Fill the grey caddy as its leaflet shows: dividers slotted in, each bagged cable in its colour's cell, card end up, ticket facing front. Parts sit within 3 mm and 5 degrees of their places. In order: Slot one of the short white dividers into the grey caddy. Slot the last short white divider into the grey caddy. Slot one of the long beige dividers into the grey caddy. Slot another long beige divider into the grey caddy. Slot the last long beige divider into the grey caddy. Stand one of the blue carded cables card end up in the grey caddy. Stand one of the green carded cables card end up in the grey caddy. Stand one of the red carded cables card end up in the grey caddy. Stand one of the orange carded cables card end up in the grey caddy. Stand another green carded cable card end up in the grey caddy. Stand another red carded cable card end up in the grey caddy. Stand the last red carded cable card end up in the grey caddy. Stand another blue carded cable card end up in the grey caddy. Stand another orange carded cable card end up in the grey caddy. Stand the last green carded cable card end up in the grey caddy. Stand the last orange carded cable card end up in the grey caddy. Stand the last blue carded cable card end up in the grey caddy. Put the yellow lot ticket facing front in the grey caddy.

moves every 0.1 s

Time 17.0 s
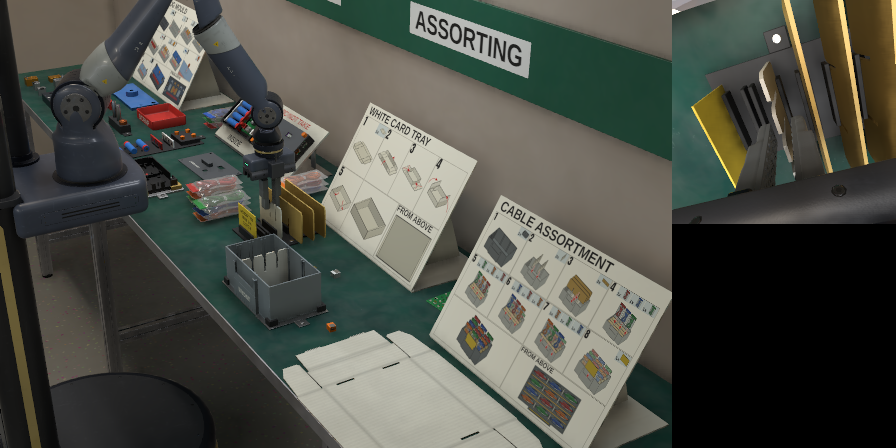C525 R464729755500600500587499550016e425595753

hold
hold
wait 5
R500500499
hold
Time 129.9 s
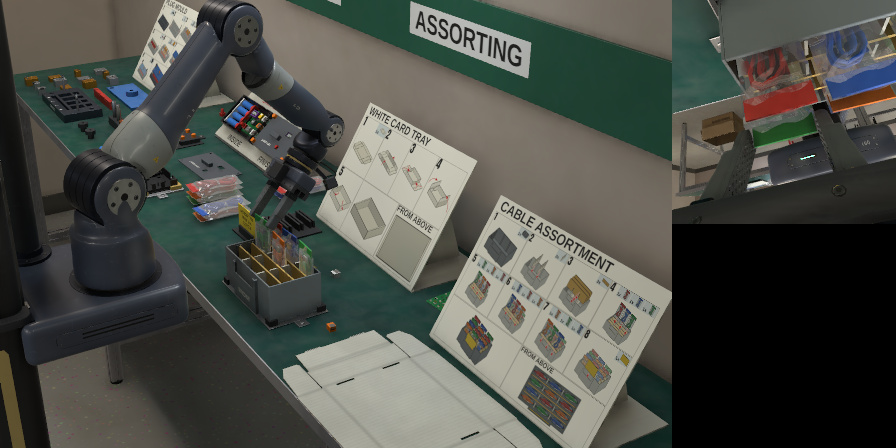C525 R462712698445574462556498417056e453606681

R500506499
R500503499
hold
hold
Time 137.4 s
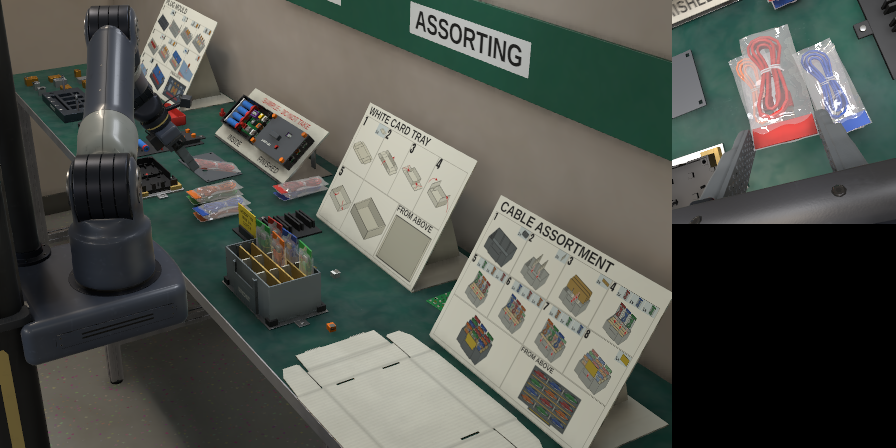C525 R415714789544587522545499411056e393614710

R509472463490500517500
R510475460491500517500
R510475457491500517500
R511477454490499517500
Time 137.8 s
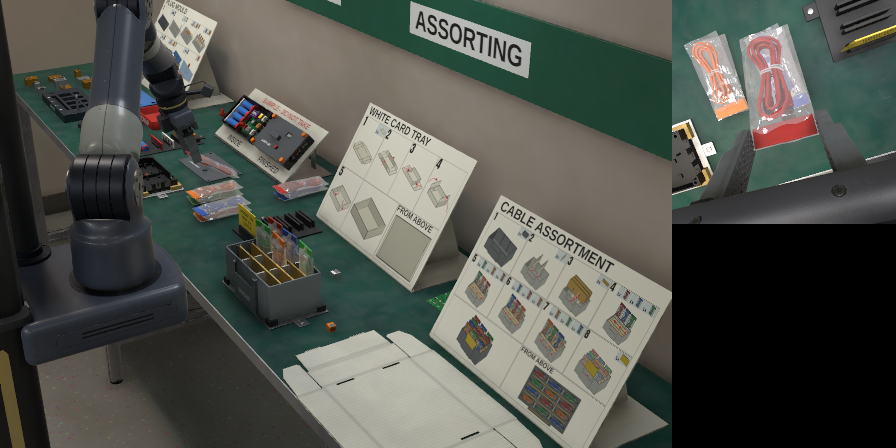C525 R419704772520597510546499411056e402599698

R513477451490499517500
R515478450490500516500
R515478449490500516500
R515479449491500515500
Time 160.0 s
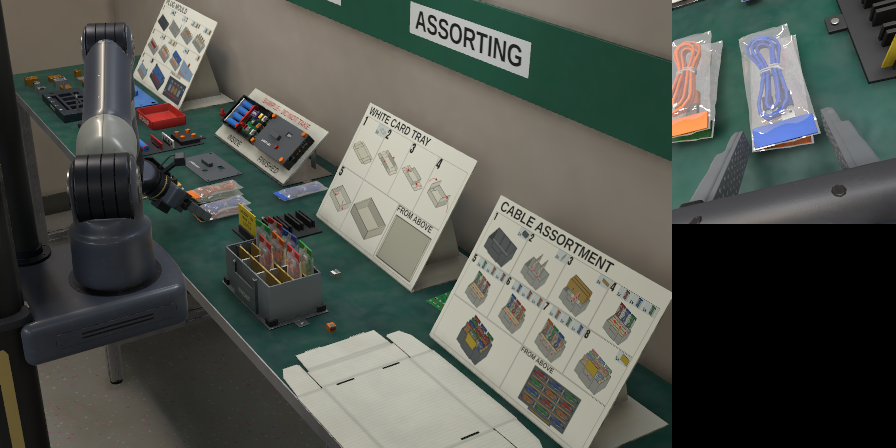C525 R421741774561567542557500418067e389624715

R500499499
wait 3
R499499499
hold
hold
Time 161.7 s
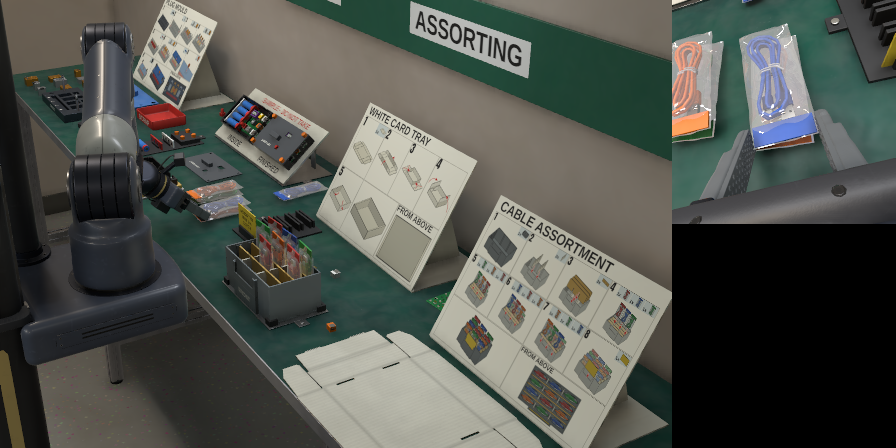C525 R421740774561567542557500418056e389624715

R499472498497500505500
R500461494495501509500
R501456489492502513500
R501456485492502515500
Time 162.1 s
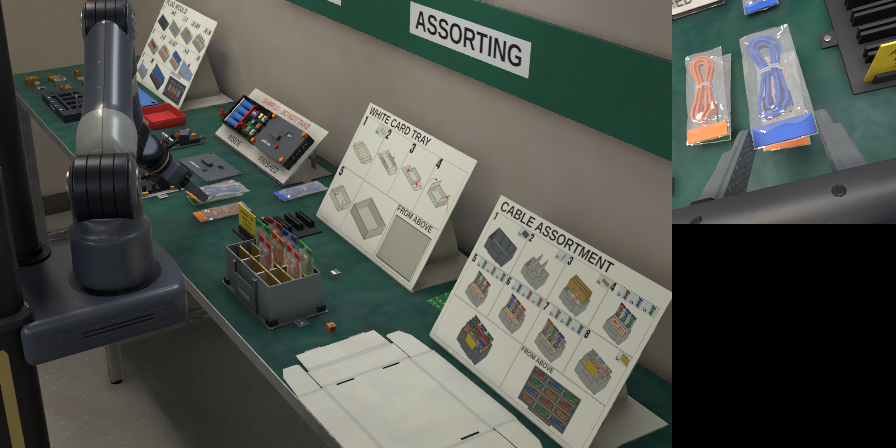C525 R420725771553577536555501417056e393608706

R500458481493503515500
R501461476493504516500
R501463472493504517500
R501465467493503517500
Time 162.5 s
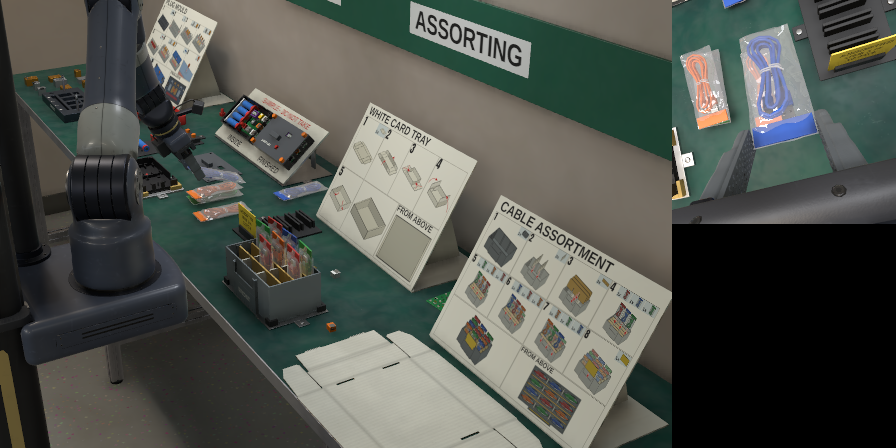C525 R421708762534590526551505414056e400592690

R502468462492503517500
R503472460492502518500
R503475458492501518500
R505479456492500518500
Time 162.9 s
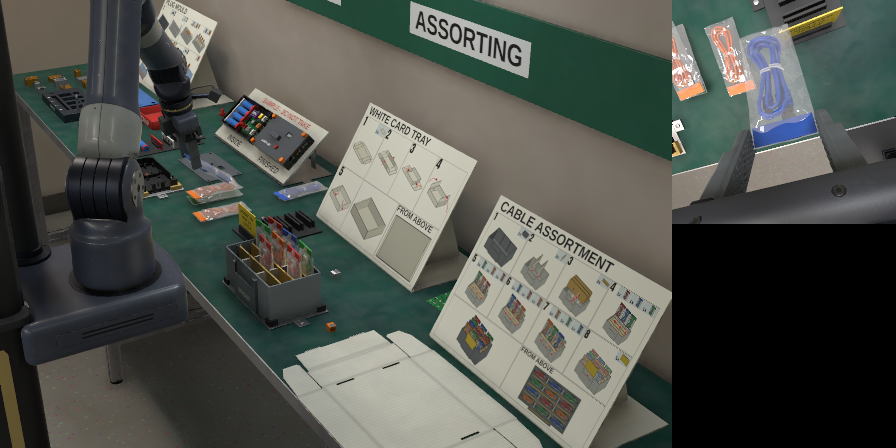C525 R422696745510598515546509412056e406581674

R507483455491500518500
R510486455490499517500
R512489456489498517500
R515492457489497516500
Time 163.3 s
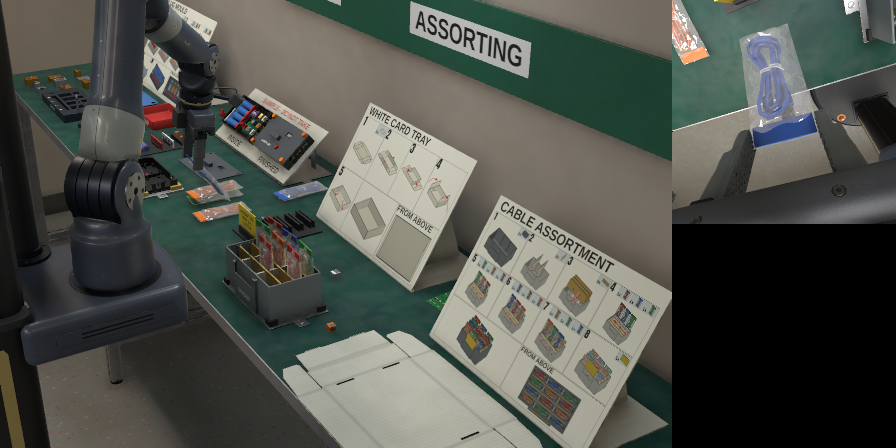C525 R425690726484599502546509411056e412577664

R519494458489496516500
R522496460488495515500
R527498461487495515500
R532499463487495514500
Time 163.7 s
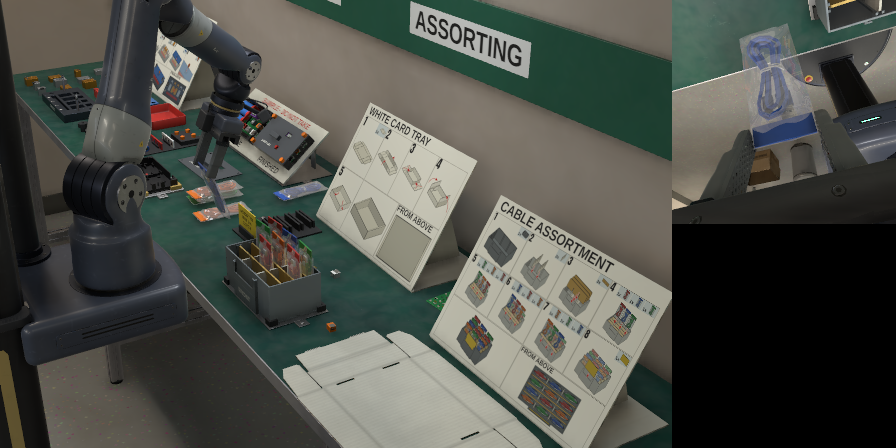C525 R434688709463592484550505414056e421579664

R537501465487496514500
R541502469487496513500
R542503475489496512500
R533504483492497509500
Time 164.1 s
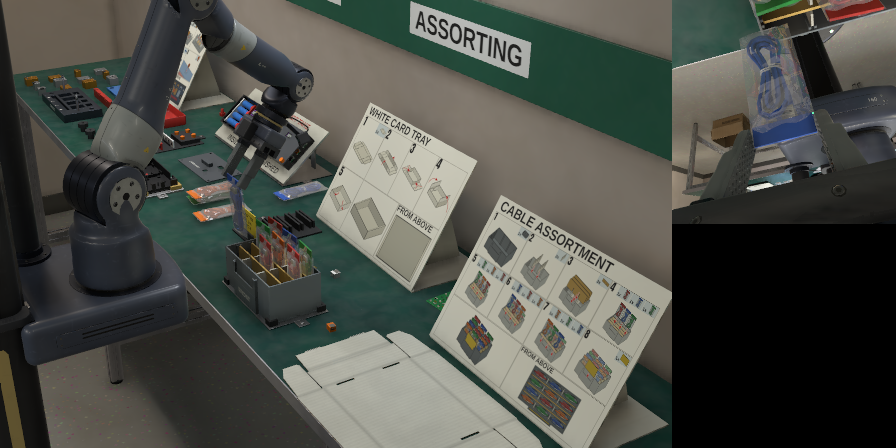C525 R451688696447579467554502416056e437587670

R521506490494499506500
R509504495
R503501498
hold
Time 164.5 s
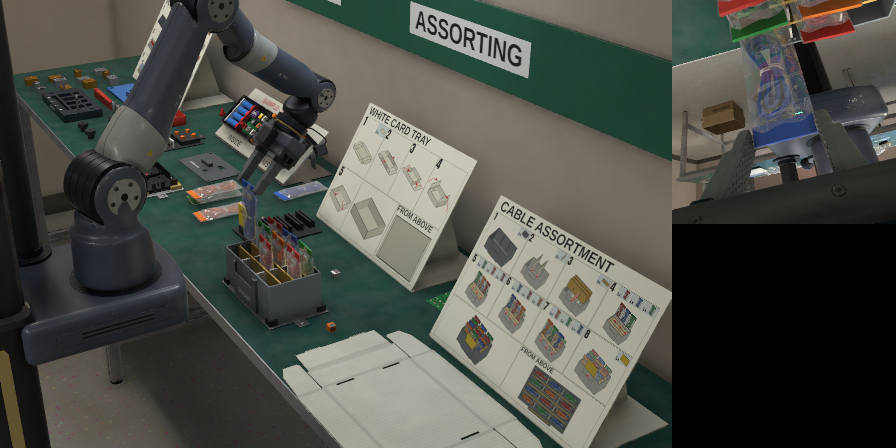C525 R457690694443574463555500416056e443592672

hold
R499505499500499499500
R498510500
R499514500
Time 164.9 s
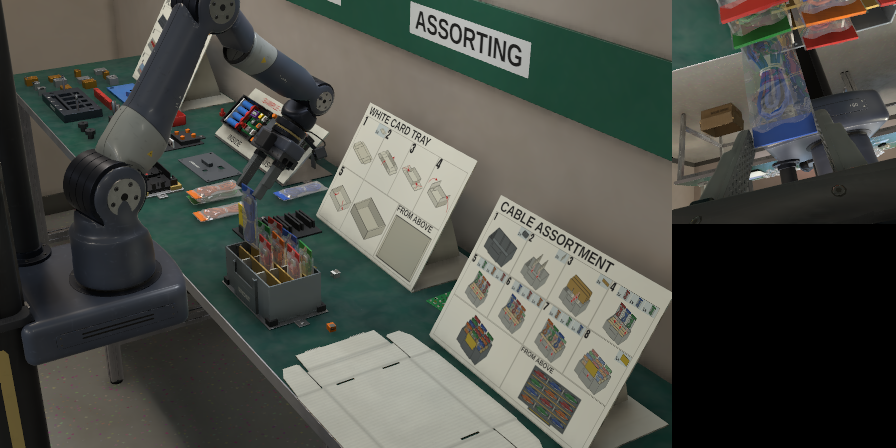C525 R457693694444574462556500417056e443593673

R500518500
R499523500500500499500
R499527500499500499500
R499526499
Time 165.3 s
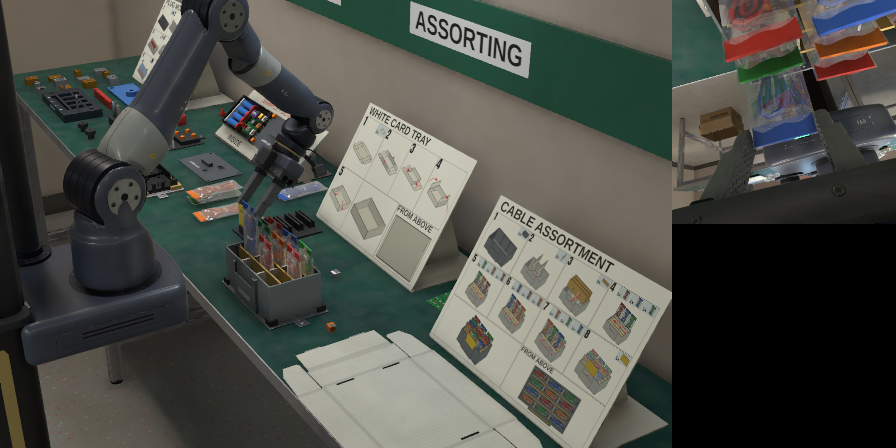C525 R457704695445574462556498417056e447597677

R500524499
R500520499
R500516499
R499511499
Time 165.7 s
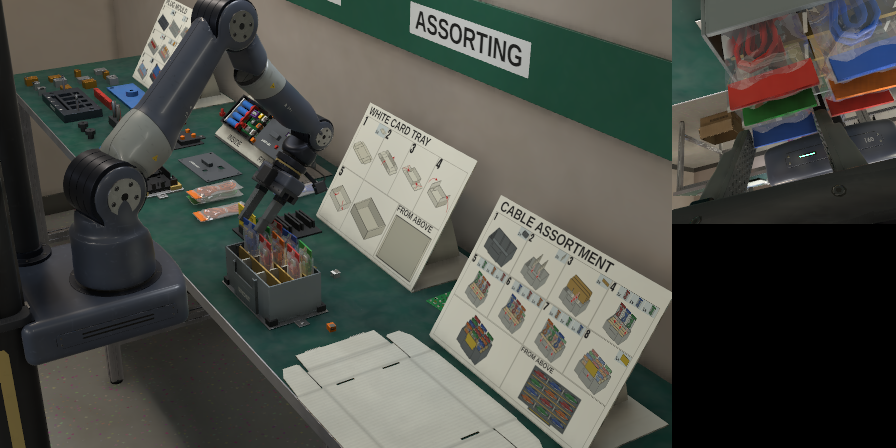C525 R457713694445574462556498417056e450603680

R499507499
hold
hold
hold
R500500499500500500503
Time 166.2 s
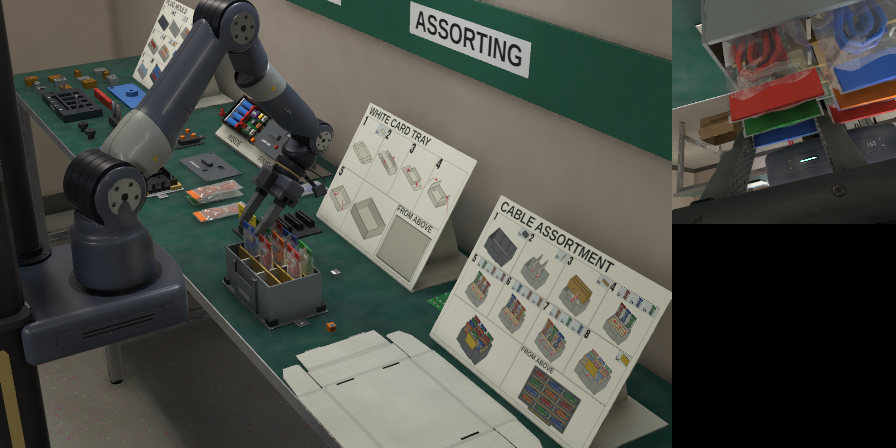C525 R456714695445574462556498417056e451604681

hold
hold
hold
R499493499
R499483499
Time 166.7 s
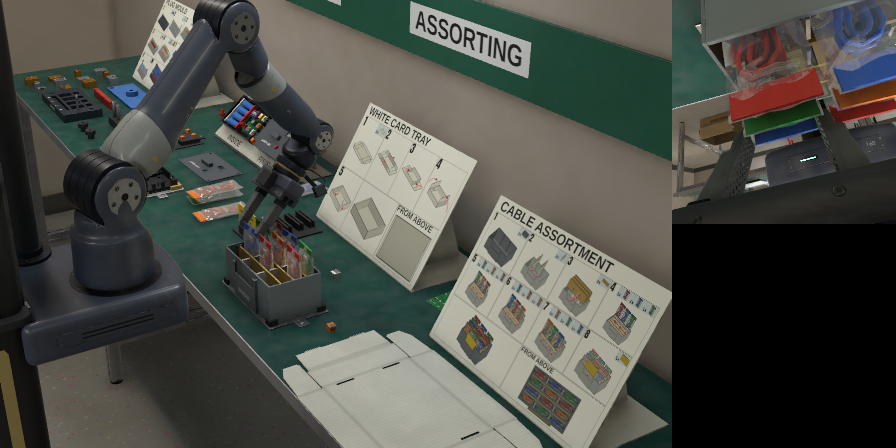C525 R456713695445574462556498417059e450603681

R499478500
R499479500501500499500
R494486508503500496500
R486495521505500492500
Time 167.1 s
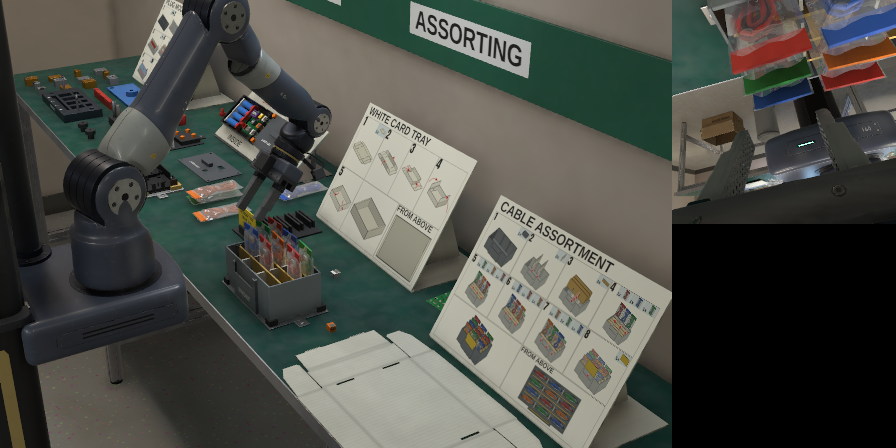C525 R455705696447577463556499417059e446597678

R479502534507500488500
R476505541509500485500
R475507543510500484500
R476508542510501484500
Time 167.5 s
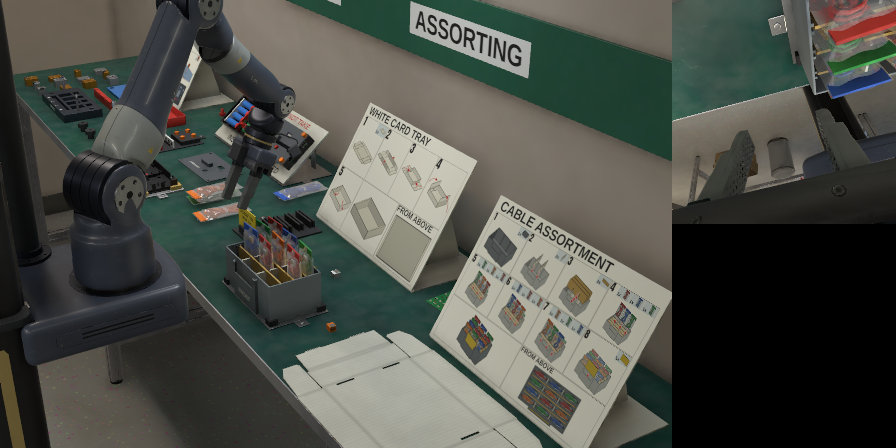C525 R446707714465590473555497417059e433593682

R477509540510501484500
R479509539511500484500
R481510537511499484500
R482511535511500484500
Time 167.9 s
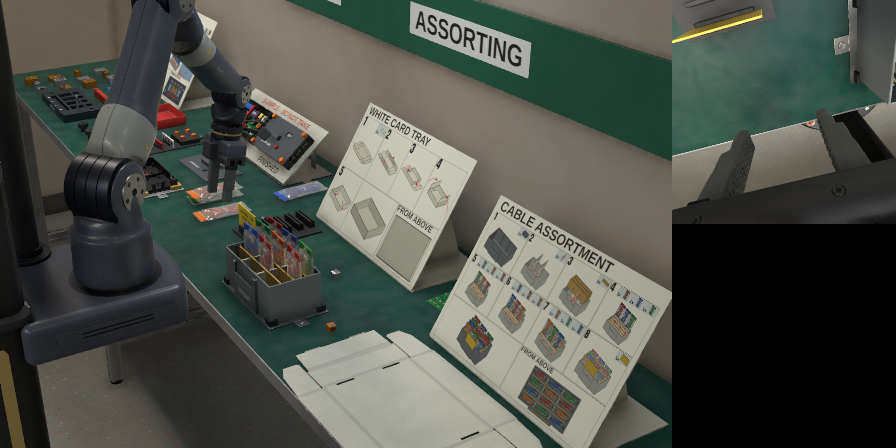C525 R438711730485598485554496416059e422591686

R483511534511500484500
R484511534511499484500
R483512535511499484500
R482513536511500484500
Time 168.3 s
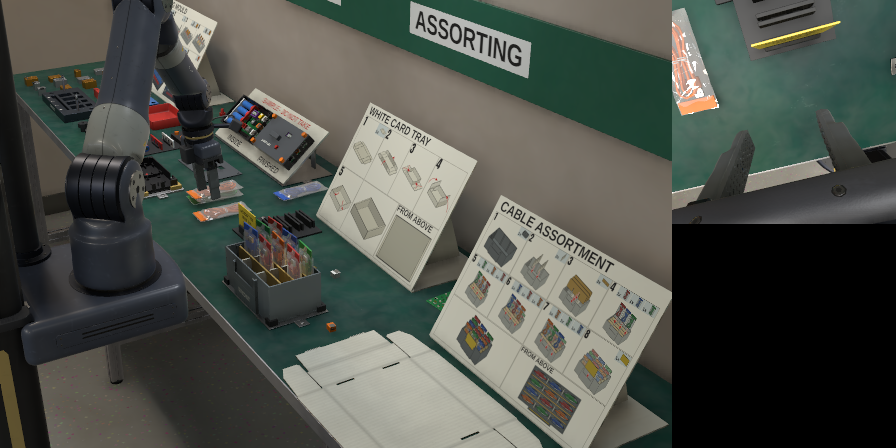C525 R429717748513599503554495416059e411594692

R482513535511500485500
R481513536512499484500
R480514538512499484500
R478514540512500485500
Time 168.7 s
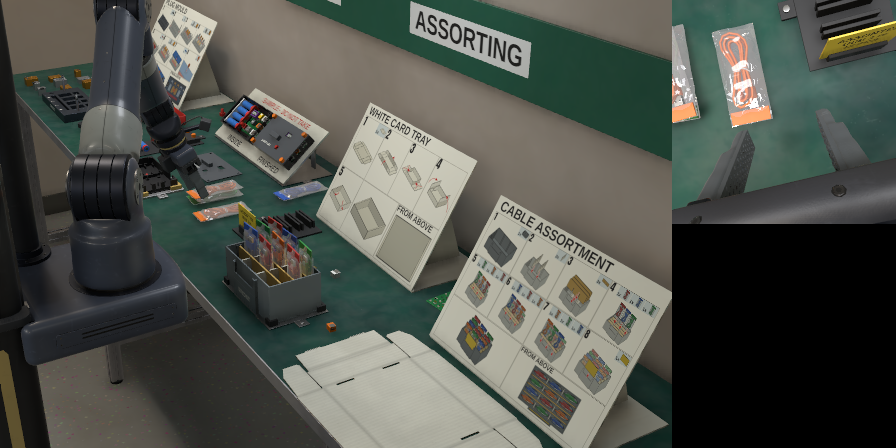C525 R420723764535592519554496416059e400602701

R477513541512500485500
R476512542512500484500
R476512543512500485500
R477510540511500486500
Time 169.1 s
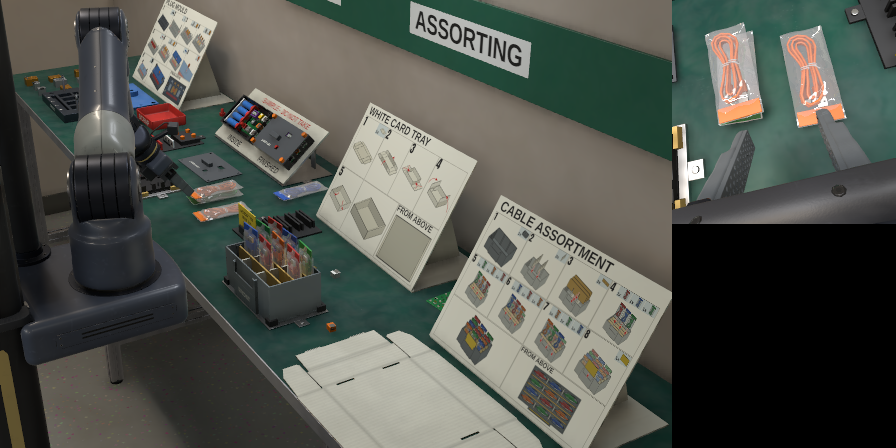C525 R410729783554577533553499415059e387618711

R484508531508500489500
R495507520505499493500
R503504509503500496500
hold
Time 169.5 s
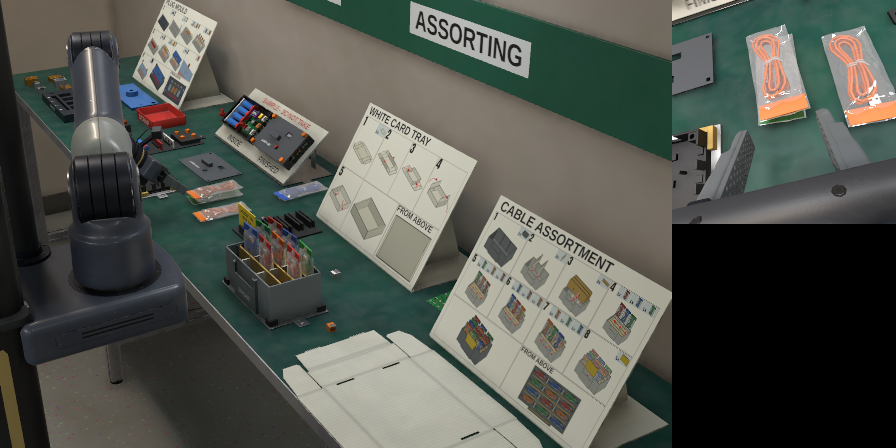C525 R406732793563567539553500415059e381629715

hold
R501499499
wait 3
R501499500
hold
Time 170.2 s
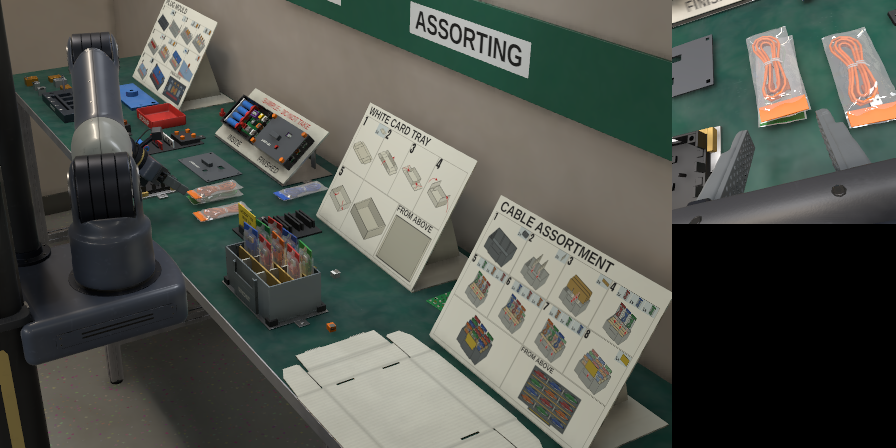C525 R406732793563567539553500415059e381629715

R501500499
hold
hold
R506505503500499500508
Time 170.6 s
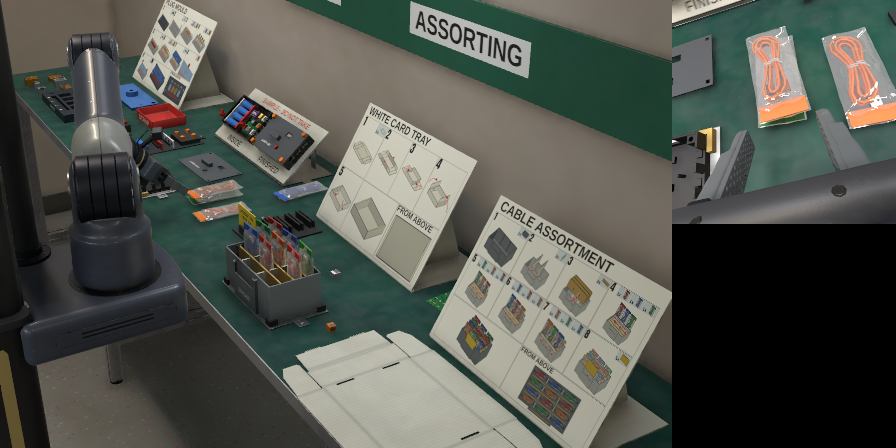C525 R406732793563567539553500415059e381629715

R511511506
R513513507
R512512507
R511511506
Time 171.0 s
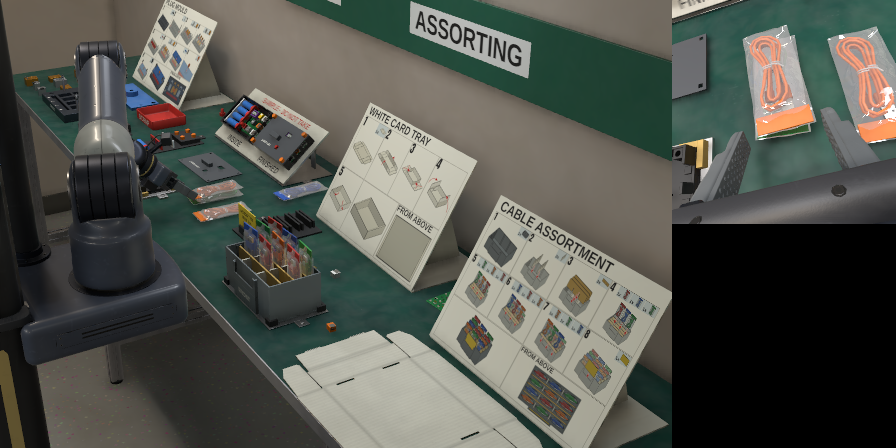C525 R411737797563567540554500416067e384635718

R510509505
R506505503
hold
hold
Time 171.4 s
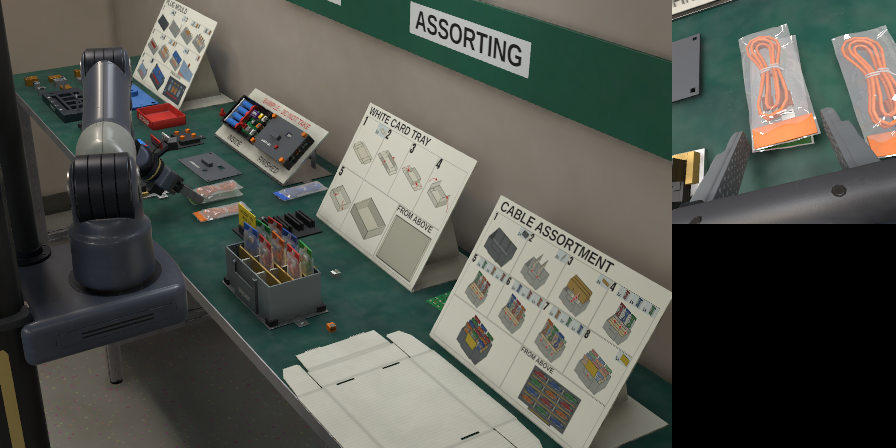C525 R414740798563567540554500416067e386638719

hold
hold
hold
R499499499
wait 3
R500499499500499500487
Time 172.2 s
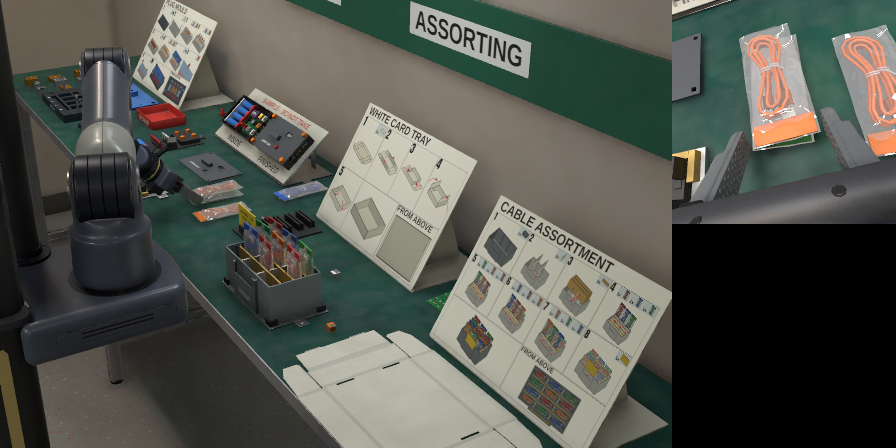C525 R414740798563567540554500416067e386638719

hold
R501499499
hold
hold
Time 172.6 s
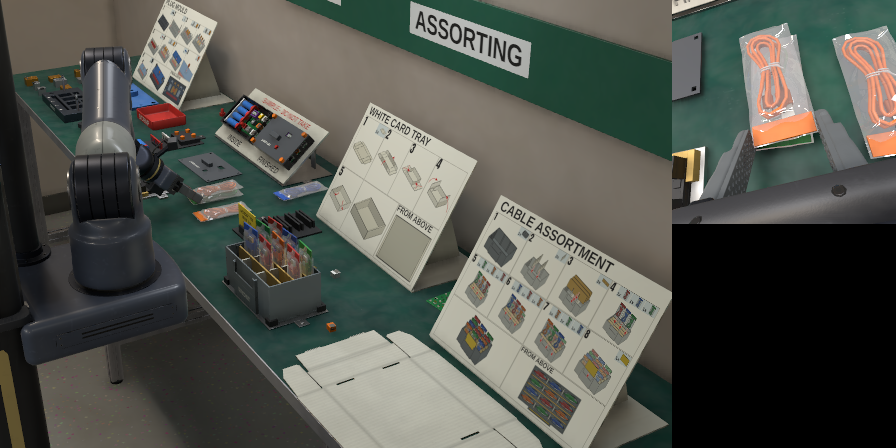C525 R414740798562567540554500416056e386637719

hold
R500487499499501502497
R500475497498501505500
R501467491495500509500
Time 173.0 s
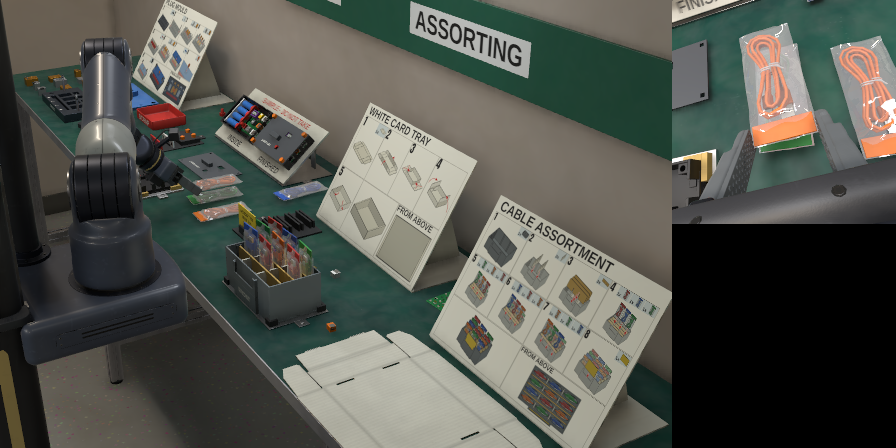C525 R413733797559571538554500416056e387632718

R502465485492500513500
R503467479491500516500
R505470473491500517500
R506473467490500517500
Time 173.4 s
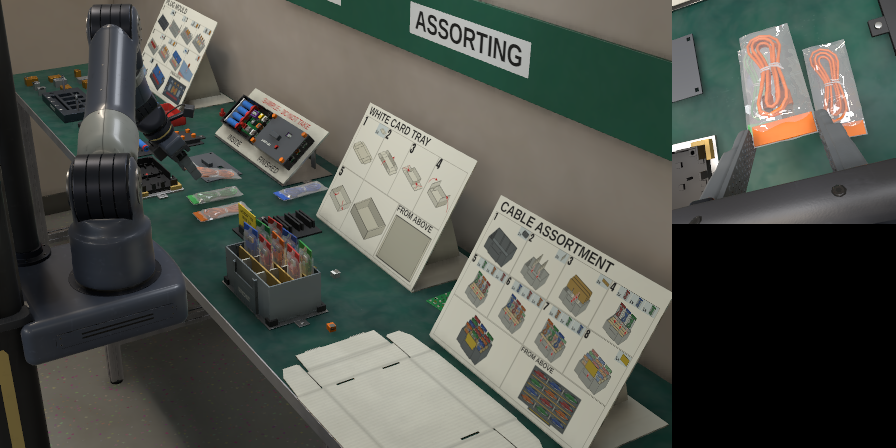C525 R415721789543585530554502416056e394614709

R506475464490500517500
R507477461490500517500
R507478458490500516500
R508479455490499516500
